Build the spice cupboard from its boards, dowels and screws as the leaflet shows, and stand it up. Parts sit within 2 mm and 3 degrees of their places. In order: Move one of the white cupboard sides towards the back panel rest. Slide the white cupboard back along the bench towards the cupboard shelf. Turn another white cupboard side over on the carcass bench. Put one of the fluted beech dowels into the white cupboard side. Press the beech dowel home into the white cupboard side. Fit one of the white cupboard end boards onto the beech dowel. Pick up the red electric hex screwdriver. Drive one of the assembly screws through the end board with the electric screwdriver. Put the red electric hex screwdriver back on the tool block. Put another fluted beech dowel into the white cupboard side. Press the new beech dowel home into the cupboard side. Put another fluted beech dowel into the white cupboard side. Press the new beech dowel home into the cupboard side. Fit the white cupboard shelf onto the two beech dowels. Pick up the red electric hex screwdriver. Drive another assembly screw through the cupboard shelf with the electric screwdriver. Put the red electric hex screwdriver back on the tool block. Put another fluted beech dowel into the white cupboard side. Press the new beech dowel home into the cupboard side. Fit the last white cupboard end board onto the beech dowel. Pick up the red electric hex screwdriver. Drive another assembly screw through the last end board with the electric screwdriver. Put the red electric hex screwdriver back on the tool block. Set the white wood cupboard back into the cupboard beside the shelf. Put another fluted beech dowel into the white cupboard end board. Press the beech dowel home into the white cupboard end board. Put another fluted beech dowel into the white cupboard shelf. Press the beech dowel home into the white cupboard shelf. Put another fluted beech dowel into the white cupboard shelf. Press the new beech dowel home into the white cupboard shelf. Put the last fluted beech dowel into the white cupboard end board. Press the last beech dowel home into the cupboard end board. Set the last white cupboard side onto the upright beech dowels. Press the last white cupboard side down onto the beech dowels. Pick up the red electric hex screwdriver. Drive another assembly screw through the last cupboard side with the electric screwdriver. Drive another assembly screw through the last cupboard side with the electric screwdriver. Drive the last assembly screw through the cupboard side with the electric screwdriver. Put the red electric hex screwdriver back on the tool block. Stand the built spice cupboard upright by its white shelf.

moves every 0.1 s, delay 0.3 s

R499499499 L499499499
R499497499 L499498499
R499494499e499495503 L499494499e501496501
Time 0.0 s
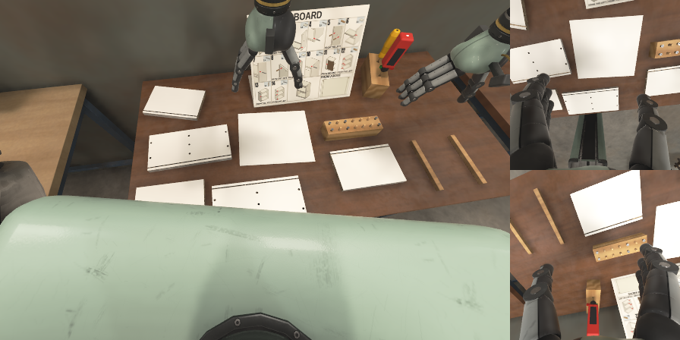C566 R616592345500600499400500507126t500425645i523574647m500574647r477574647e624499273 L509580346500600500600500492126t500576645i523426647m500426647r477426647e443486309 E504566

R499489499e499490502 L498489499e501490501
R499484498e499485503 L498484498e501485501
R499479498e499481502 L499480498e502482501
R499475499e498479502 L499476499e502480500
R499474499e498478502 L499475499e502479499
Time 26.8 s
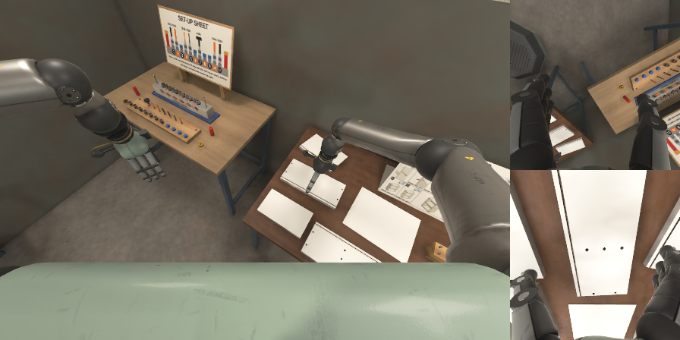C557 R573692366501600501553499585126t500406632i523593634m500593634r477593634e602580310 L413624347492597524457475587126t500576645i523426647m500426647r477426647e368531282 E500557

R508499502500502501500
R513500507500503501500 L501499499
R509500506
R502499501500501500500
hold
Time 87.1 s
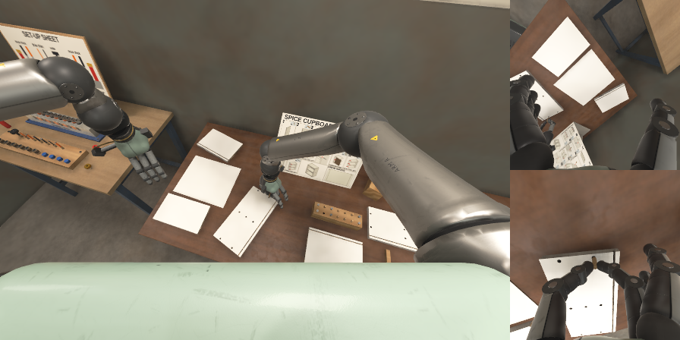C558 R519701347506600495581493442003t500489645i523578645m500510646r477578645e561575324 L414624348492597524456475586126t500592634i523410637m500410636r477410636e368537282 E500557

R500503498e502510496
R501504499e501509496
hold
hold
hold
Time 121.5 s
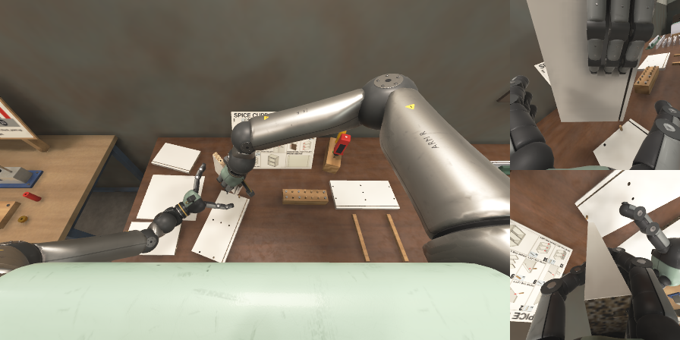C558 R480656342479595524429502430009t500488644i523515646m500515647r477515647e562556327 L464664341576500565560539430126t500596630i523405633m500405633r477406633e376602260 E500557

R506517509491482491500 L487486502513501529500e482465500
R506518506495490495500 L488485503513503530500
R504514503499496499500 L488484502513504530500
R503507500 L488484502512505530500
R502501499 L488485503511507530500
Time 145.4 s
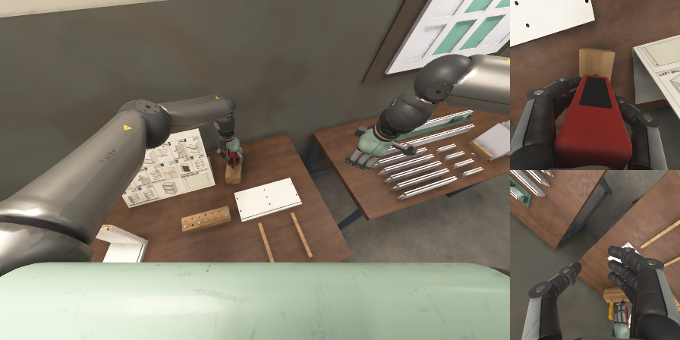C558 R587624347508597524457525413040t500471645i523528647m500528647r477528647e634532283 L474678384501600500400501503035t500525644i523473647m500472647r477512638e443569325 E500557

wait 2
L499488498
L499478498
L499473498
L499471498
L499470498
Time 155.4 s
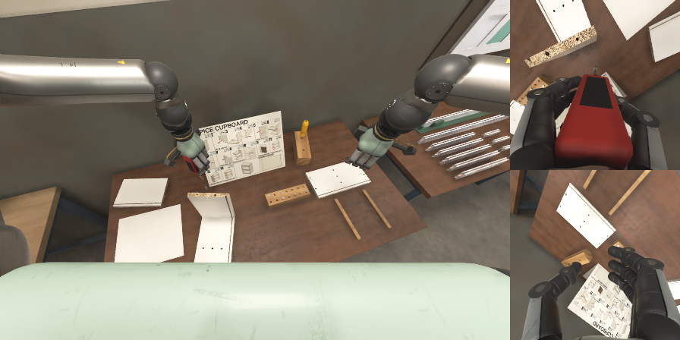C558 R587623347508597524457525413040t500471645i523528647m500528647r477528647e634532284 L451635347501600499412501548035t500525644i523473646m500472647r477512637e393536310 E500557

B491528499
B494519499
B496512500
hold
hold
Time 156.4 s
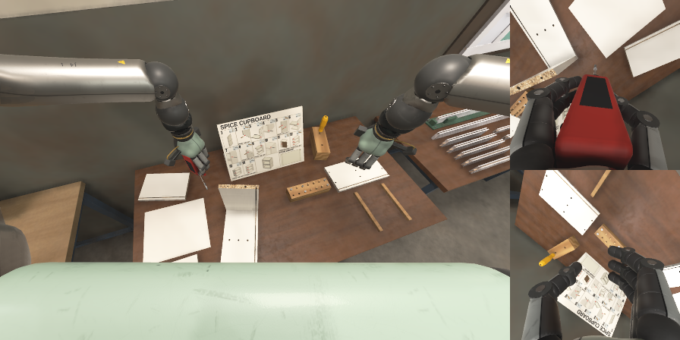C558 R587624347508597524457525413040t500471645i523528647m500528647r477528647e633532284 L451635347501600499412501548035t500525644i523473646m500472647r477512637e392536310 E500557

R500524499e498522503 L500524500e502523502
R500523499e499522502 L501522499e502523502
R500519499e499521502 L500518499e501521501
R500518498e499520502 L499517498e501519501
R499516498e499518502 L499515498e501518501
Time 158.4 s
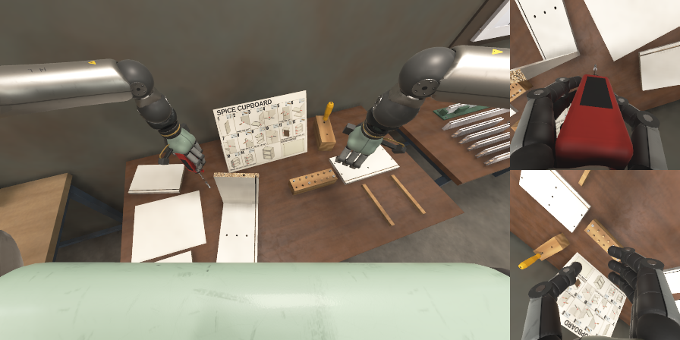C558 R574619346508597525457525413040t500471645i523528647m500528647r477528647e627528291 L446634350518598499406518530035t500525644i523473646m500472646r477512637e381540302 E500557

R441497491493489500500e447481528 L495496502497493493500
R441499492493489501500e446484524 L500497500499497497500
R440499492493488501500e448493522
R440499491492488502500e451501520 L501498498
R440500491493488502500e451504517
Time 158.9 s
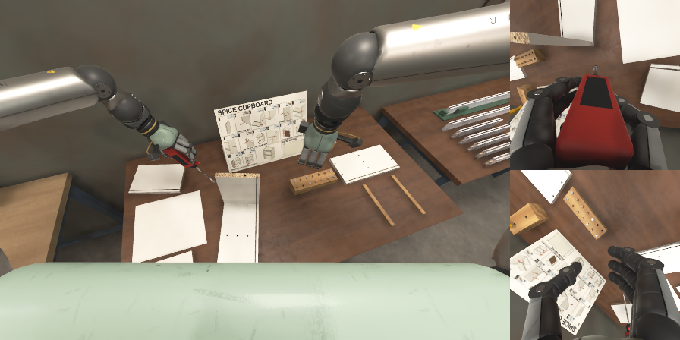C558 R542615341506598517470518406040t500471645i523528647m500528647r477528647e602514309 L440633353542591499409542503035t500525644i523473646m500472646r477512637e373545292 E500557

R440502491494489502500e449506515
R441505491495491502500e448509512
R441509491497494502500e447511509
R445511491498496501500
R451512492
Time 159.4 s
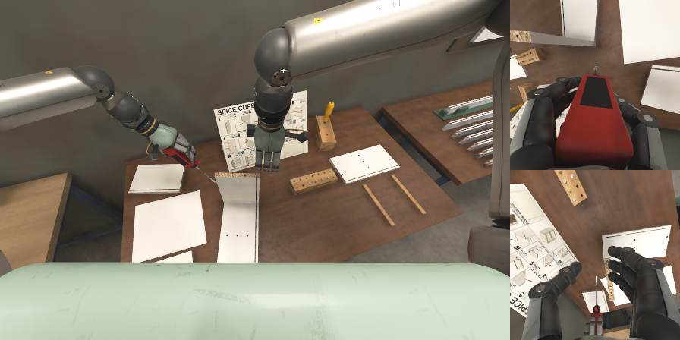C558 R505616337502600503492503400040t500471645i523528647m500528647r477528647e568514320 L441632353542591499409542502035t500525644i523473646m500472646r477512637e373545291 E500557

R462511493
R475508495
R487504497
R497501498
hold
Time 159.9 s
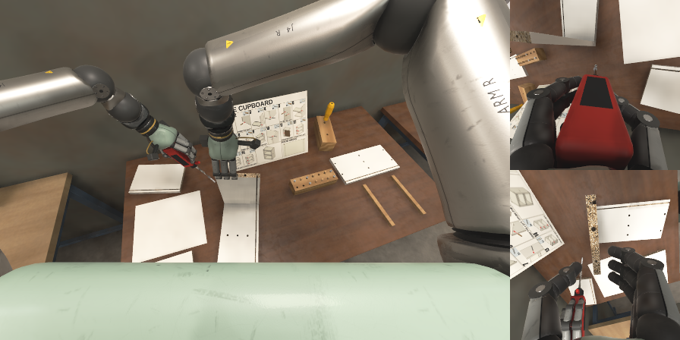C558 R480621333501600500497500400040t500471645i523528647m500528647r477528647e547519321 L441632353542591499409542502035t500525644i523473646m500472646r477512637e373545292 E500557

hold
hold
hold
hold
R503499499
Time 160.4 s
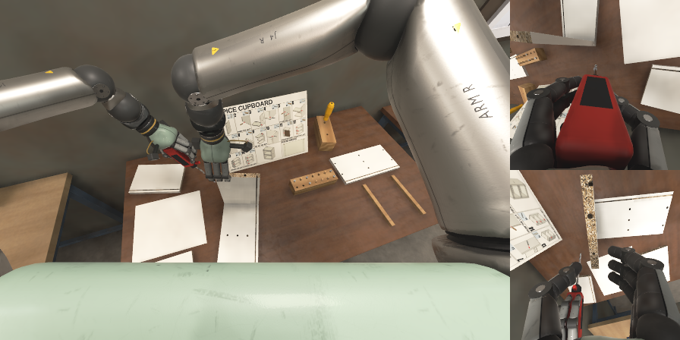C558 R476623333501600500497500400040t500471645i523528647m500528647r477528647e544521321 L441632353542591499409542502035t500525644i523473646m500472646r477512637e373545292 E500557

hold
hold
hold
R501501499
R502507499
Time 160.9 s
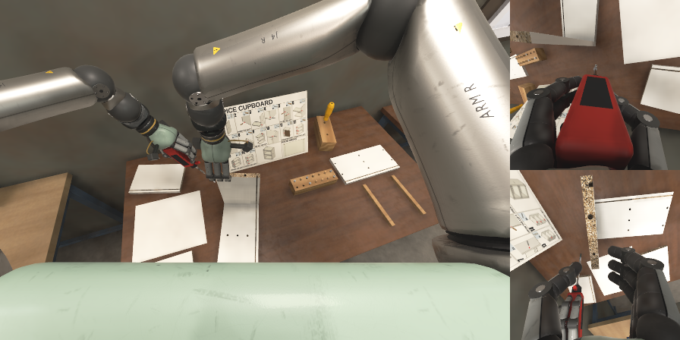C558 R477623333501600500497501400040t500471645i523528647m500528647r477528647e544521321 L441632353542591499409542502035t500525644i523473646m500472646r477512637e373545292 E500557

R504515499
R504522500
R503526500
R502529499
R501530498
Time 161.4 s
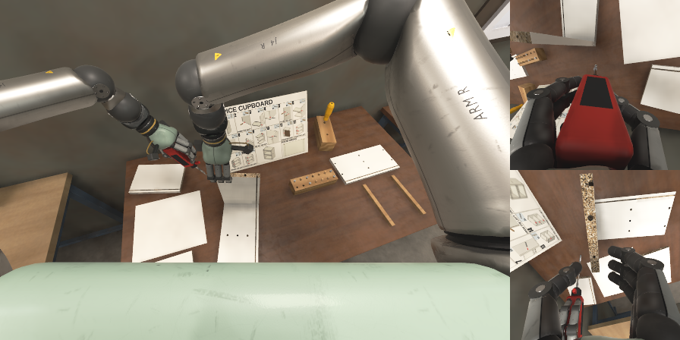C558 R477626333501600501497501400040t500471645i523528647m500528647r477528647e544523322 L441632353542591499409542502035t500525644i523473646m500472646r477512637e373545292 E500557

R501530498
R501528499e493518502
R502523499e494514501
R501516499e494509500
R501508498e496507500
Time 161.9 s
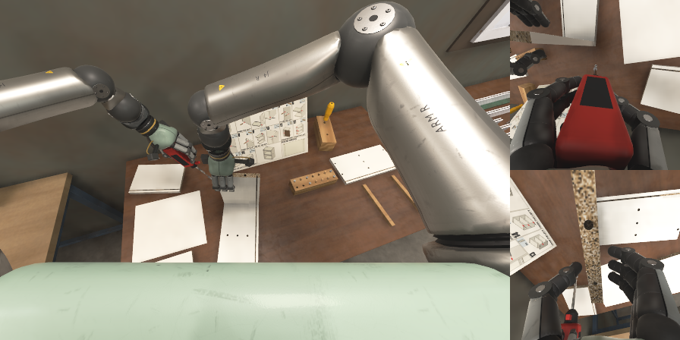C558 R477642333501600500497500400040t500471645i523528647m500528647r477528647e542533324 L441632353542591499409542502035t500525644i523473646m500472646r477512637e373545292 E500557

hold
hold
Lt500465484m500530487
Rt500502500i500498500m500498500r500498500
Rt500505500i500495500m500495500r500495500
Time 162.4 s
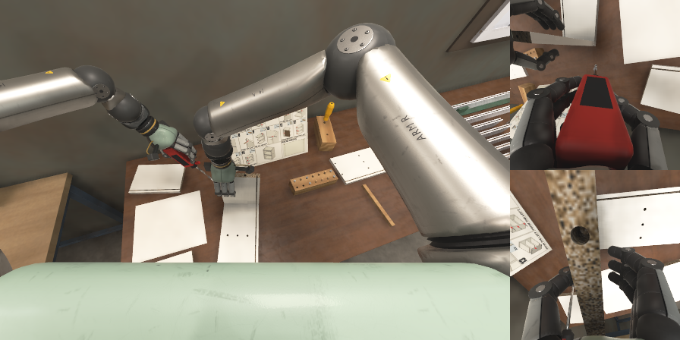C558 R478650333501600500497500400040t500471645i523528647m500528647r477528647e540538324 L441633353542591499409542502035t500525644i523473646m500472646r477512637e373545292 E500557

Ri500495500
Rt500505500i500495500m500495500r500495500
Rt500505500i500495500m500495500r500495500
Rt500505500i500495500m500495500r500495500
Rt500505500i500495500m500495500r500495500
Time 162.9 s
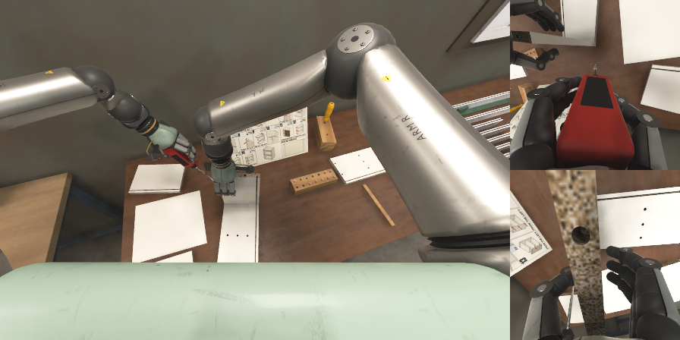C558 R478650333501600500497501400033t500474645i523524647m500524647r477524647e540538324 L441632353542591499409542502035t500525644i523473646m500472646r477512637e373545292 E500557

Rt500505500i500495500m500495500r500495500
Rt500505500i500495500m500495500r500495500
Rt500505500i500495500m500495500r500495500
Rt500505500i500495500m500495500r500495500
Rt500501500i500494500m500495500r500499500
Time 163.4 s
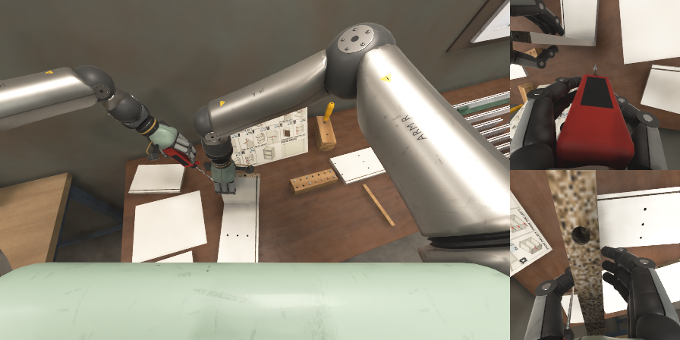C558 R478650333501600501497501400020t500480645i523518647m500518647r477518647e540538324 L441632353542591499409542502035t500525644i523473646m500472646r477512637e373545292 E500557

Rt500515494i500492497m500493497r500492497
Rt500529483i500485493m500485493r500484493
Rt500539472i500478488m500479489r500478489
Rt500538474
Ri500477489m500478490r500478490
hold
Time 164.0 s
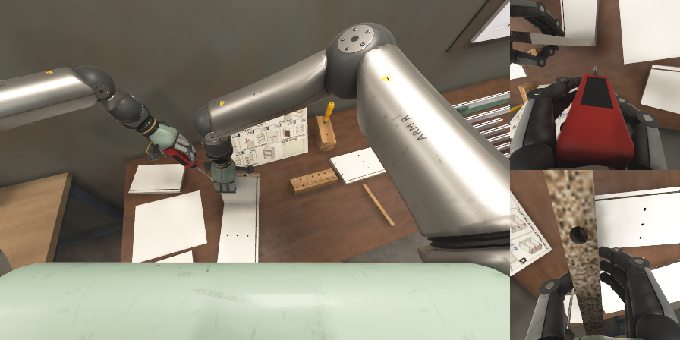C558 R478650333501600500497500400011t500485645i523513647m500513646r477513647e540538324 L441632353542591499409542502035t500525644i523473646m500472646r477512637e373545292 E500557

hold
hold
R513493499500499507500
R525487499501499514500
R536483499501500518500
R541482498501500521500
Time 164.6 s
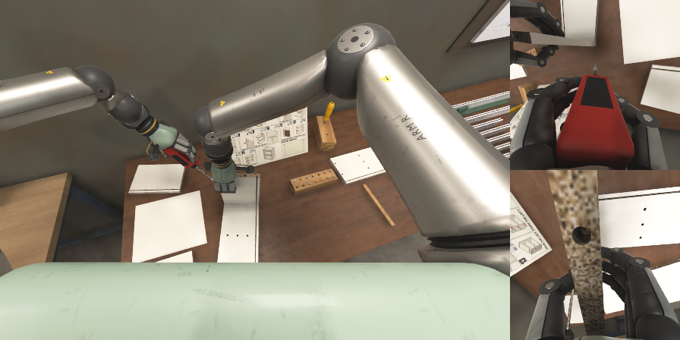C558 R478650333501600500497500400009t500486644i523513646m500513646r477513646e540538324 L441632353542591499409542502035t500525644i523473646m500472646r477512637e373545292 E500557

R543485498501500523500e595506486
R543489498501500523500e594513475
R543492498501499523500e589520465
R543496498501499523500e580523457
R543500498501499523500
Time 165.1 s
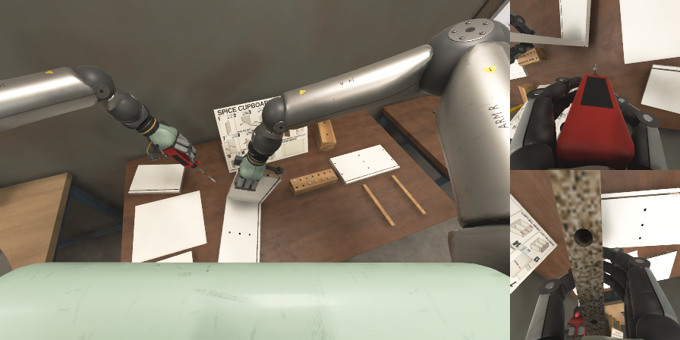C558 R494644332467595501497500400009t500486644i523513647m500513646r477513646e582537324 L441632353542591499409542502035t500525644i523473646m500472646r477512637e373545291 E500557

R543504498501500523500 L502498498
R543508498501500523500e548534448 L510496494500500499500
R542513499502500523500 L519494490500500498500
R541517499502500523500 L525493487500500497500
R539521499501500523500 L530492485500500496500
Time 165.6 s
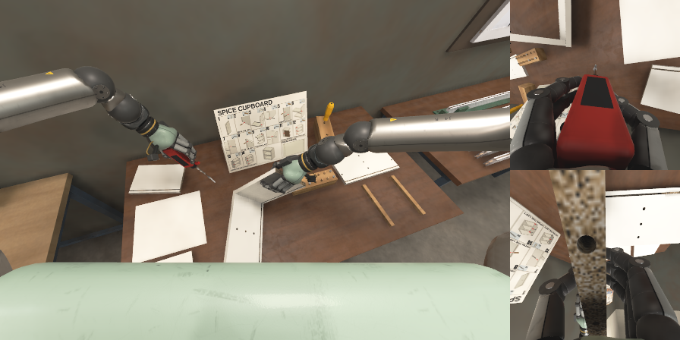C558 R516643332431572501498499400009t500486644i523513646m500513646r477513647e624550300 L441633353542591499409542502035t500525644i523473646m500472646r477512637e372546291 E500557

R536524499501500523500 L532491484500500496500e501500503
R533526499501500523500 L532491483500500496500e503499504
R530529499501500523500 L532491483500500495500e503499504
R525530498501499522500 L531491483500500495500e504503504
R519528496500499518500 L530492483500500496500e505503506
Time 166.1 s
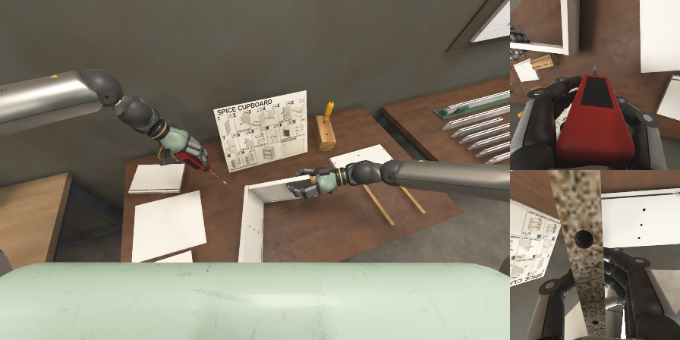C557 R537650332407537503497500400009t500486644i523513646m500513646r477513647e635565283 L454629347547588499412547502035t500525644i523473646m500472646r477512637e372546292 E500557

R512523496500500512500 L530491484500501496500
R505513497500501507500 L524492486500501496500
R499505498 L517495489500500497500i500527490
L508497494
L503498498
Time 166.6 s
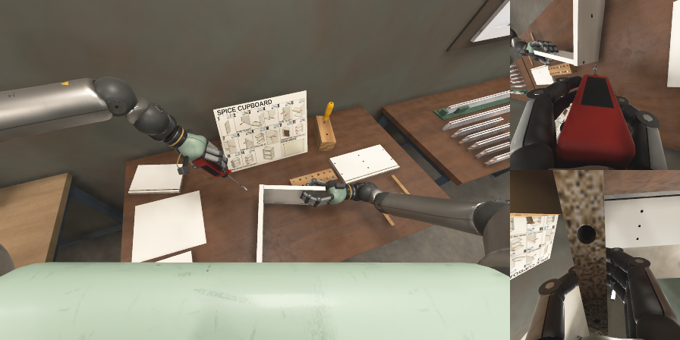C558 R550665332400503501499501400009t500486644i523513647m500513646r477513646e625592279 L472625338554584499416554502035t500525644i523473646m500472646r477512637e374547294 E500557

hold
hold
L499498499
hold
R498502500497500499500
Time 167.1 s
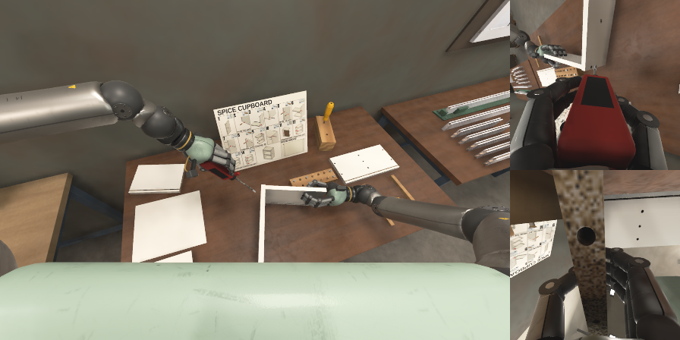C557 R551666332400500502498502400009t500486644i523513647m500513646r477513646e624596278 L477624336556583499417556502035t500525644i523474646m500472646r477512637e375548296 E500557

R498502501495500499500
R498502501495501500500
R498502501496501500500m500478489r500477489
hold
R497502499
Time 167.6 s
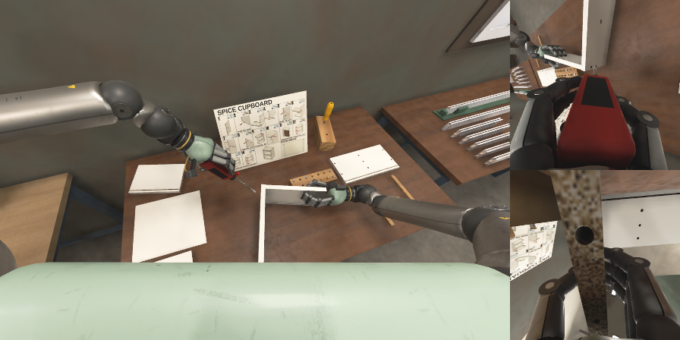C557 R551666332400500502498499400009t500486644i523512647m500513646r477513646e624595279 L477624336556583499417556502035t500525644i523474646m500472646r477512637e375548296 E500557

R497502498500500499500
hold
hold
R497502498499500500500 L502497503500501500500
L505496507499502500500
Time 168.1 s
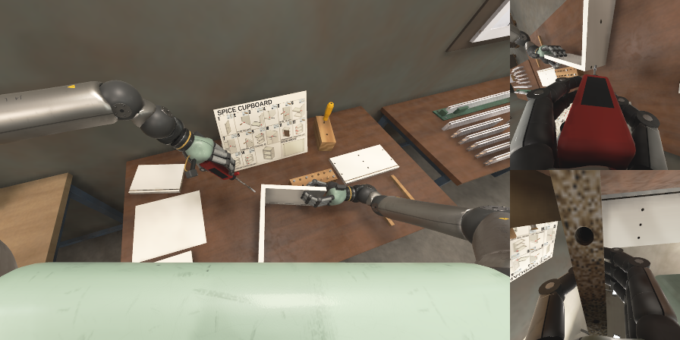C557 R551666332400500502498499400009t500486644i523512647m500513646r477513646e624596278 L477624336556583499417556502035t500525644i523474646m500472646r477512637e375548296 E500557

L506495509499502501500
L505496507500502501500
L502497504
hold
hold
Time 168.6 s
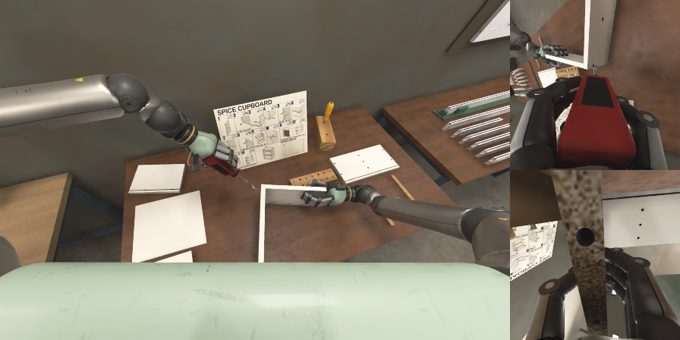C558 R551666332400499502498499400009t500486644i523513647m500513646r477513646e624596278 L479623339555583497417555504035t500525644i523474646m500472646r477512637e378547299 E500557

hold
L498503499500500497500
L497507498500500494500
L495508498499500493500
L495507499500500494500
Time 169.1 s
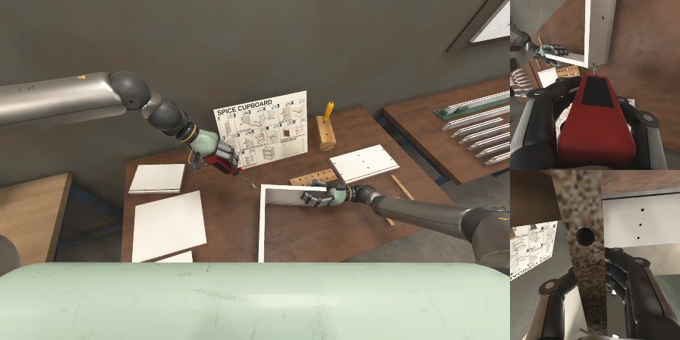C557 R551666332400500502498499400009t500486644i523513647m500513646r477513646e624596278 L479623339556583497417556505035t500525644i523474646m500472646r477512637e379547300 E500557

L497507499500500495500
L498506498500500496500
Rt500536476i500477488 L499505499500500497500
L499505499500500498500
L499504499500500498500
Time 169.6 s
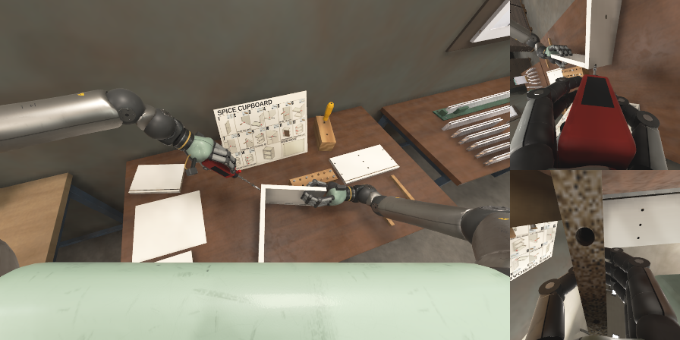C557 R551666332400500502498499400009t500486644i523512647m500513646r477513646e624596278 L478628339564576496424565504035t500525644i523474646m500472646r477512637e375552295 E500557

L498504499500500498500
L494508499499500494500
L489512499499500490500
L488515499500500489500
L489516499500500489500
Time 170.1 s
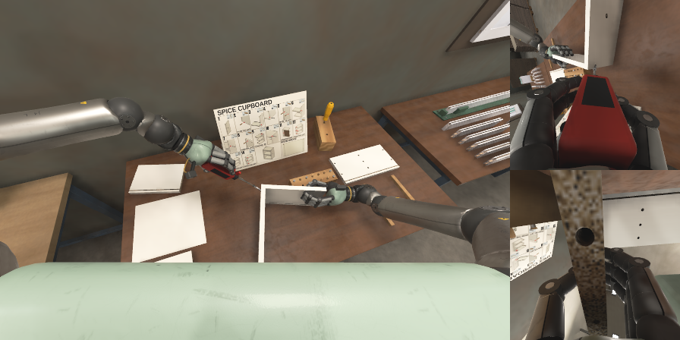C557 R551666332400500502498499400009t500486644i523512646m500513646r477513646e624596278 L477631339568573496427568505035t500525644i523474646m500472646r477512637e374555294 E500557

L490517499499500489500
L491517499499500489500
L492516500500500488500e500512496
L493517499500500488500
L494517498500500489500
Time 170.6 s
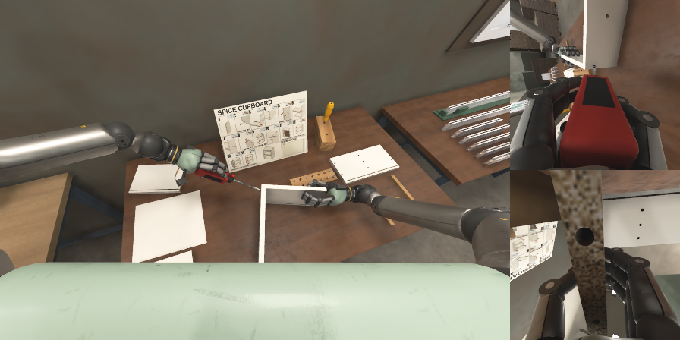C557 R551666332400500502498499400009t500486644i523512646m500513646r477513646e624596278 L471639340582557495443582503035t500525644i523474646m500473646r477512637e370562287 E500557

L495518497500499489500
L496518497500499489500
L497518497500499489500
L498517497500498488500
L499518495500498488500
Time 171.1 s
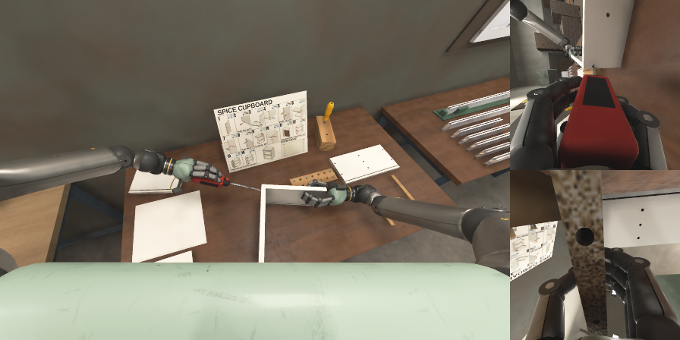C557 R551666332400500502498499400009t500486644i523512646m500513646r477513646e624596278 L466648340592538495462593503035t500525644i523474646m500473646r477512637e370569285 E500557

L500518494500498489500
L501518495500498489500
L503518495500497489500
L504517493500496489500
L505517493499496489500
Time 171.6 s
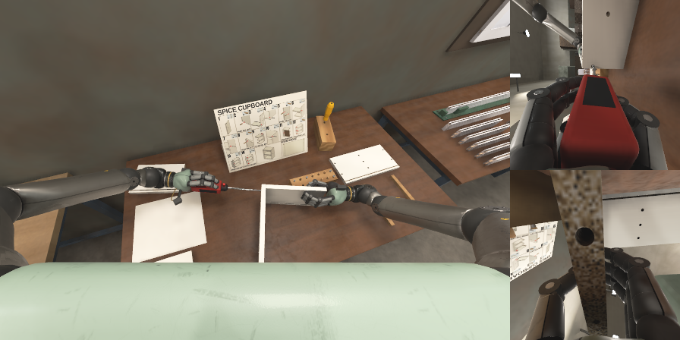C557 R551666332400500502498499400009t500486644i523512646m500513646r477513646e624596278 L463658338598517498483598502035t500525644i523474646m500473645r477512637e374582283 E500557

L506516493499497490500
L503510496500498494500
hold
L501499499
hold
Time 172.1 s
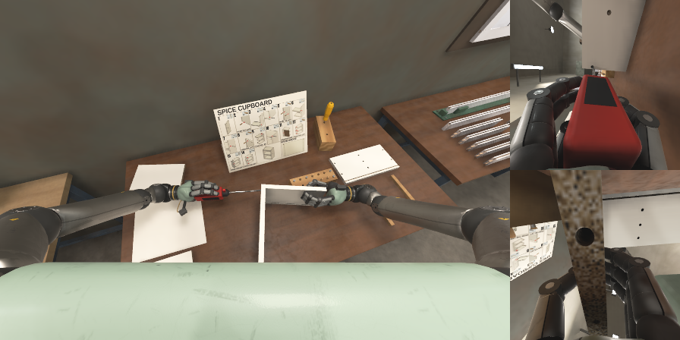C557 R551666332400500502498499400009t500486644i523512646m500513646r477513646e624596278 L463667336600498503502600501035t500526645i523474646m500473645r477512637e382599279 E500557

L500498501500501501500
L500493510500506503500t500464483i500527489m500529489
L501487517500511505500
L502489515500508504500
L504495505500503502500
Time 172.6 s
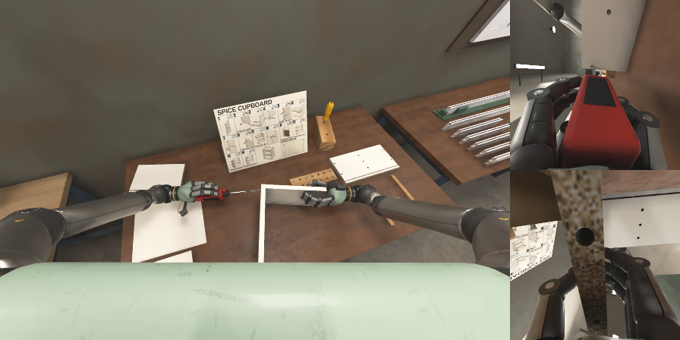C557 R551666333400500502498499400009t500486644i523512646m500513646r477513646e624596279 L463667337600499500501600501035t500526645i523474646m500473645r477512637e383599281 E500557

R496502498 L507498498
L509498498
R495502499498500499500 L509499499
R495502500497500499500 L509499499
L510498498
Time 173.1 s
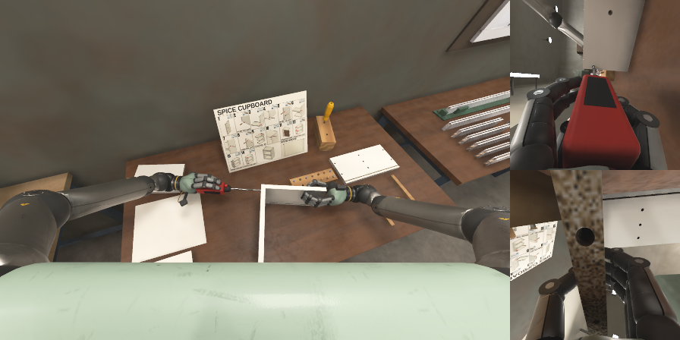C557 R551666332400500502498499400009t500486644i523512646m500513646r477513646e624596278 L466664341600502493498600501035t500526645i523474646m500473645r477512637e385596287 E500557

R494501500497500500500 L512498498
R493501500496500500500
R492502501 L511498498
R491501500t500536477r500476488 L511498498
R490501500 Lt500460477i500524493m500524493
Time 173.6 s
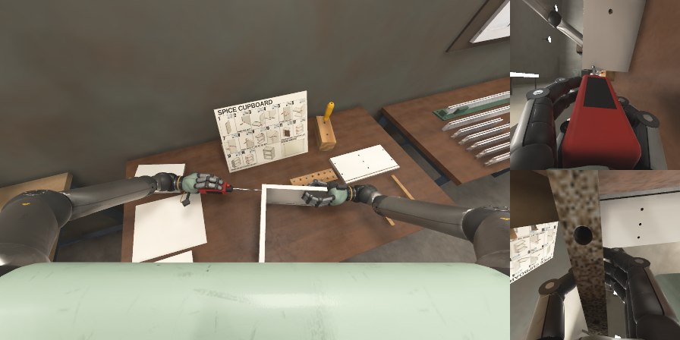C557 R552666333400500502498497400009t500486644i523512646m500513646r477513646e625595278 L468664341600503493497600501035t500526644i523474645m500473645r477512637e386596287 E500557

R490501500498500500500
Rt500537475i500478490m500478490r500477490
Lt500463479i500526492m500527492
hold
hold
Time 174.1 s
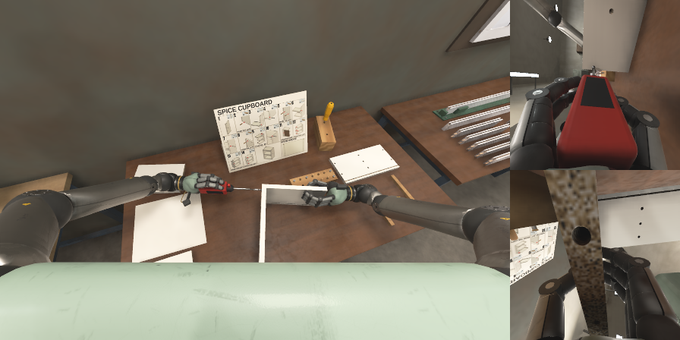C557 R551666333400500502498496400009t500486644i523512646m500513646r477513646e624595278 L468664341600502493498600500035t500524644i523472646m500471646r477512637e386597287 E500557

hold
hold
hold
L506499499
L506499499
